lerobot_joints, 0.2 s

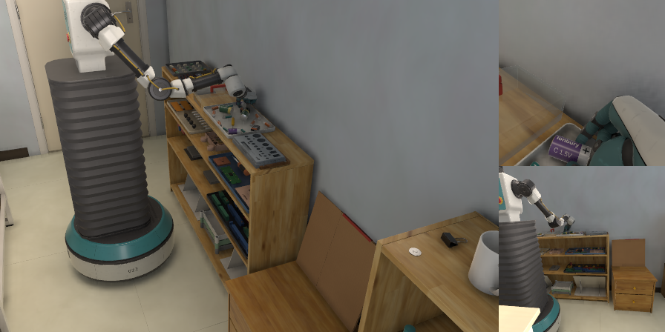R joints 32 18 71 58 -68 -22, 604 -237 895, 4 46 -89, 93 31 20, 10, tips 15 28 124, 16 63 125, 6 44 72, -10 40 64, -21 39 57. Torso joints 405. Base. Camera -223 -2069 1723, 37 78 -50, 91 -42 3
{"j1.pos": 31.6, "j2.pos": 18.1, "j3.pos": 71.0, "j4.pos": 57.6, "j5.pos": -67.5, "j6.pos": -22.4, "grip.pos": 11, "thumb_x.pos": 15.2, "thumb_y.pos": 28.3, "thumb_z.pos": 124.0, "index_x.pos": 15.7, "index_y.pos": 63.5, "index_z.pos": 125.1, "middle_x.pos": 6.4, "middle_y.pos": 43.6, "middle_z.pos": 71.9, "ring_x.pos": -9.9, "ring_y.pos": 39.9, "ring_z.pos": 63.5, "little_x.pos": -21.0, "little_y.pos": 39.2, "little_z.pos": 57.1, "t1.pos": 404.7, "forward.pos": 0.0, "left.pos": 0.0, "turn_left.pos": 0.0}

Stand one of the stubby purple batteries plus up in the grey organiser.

{"j1.pos": 30.6, "j2.pos": 19.8, "j3.pos": 77.0, "j4.pos": 54.9, "j5.pos": -69.6, "j6.pos": -18.4, "grip.pos": 0, "thumb_x.pos": 16.2, "thumb_y.pos": 41.3, "thumb_z.pos": 121.0, "index_x.pos": 17.4, "index_y.pos": 52.0, "index_z.pos": 121.7, "middle_x.pos": 6.4, "middle_y.pos": 43.6, "middle_z.pos": 69.5, "ring_x.pos": -9.9, "ring_y.pos": 40.0, "ring_z.pos": 61.1, "little_x.pos": -20.0, "little_y.pos": 39.3, "little_z.pos": 54.6, "t1.pos": 404.8, "forward.pos": 0.0, "left.pos": 0.0, "turn_left.pos": 0.0}
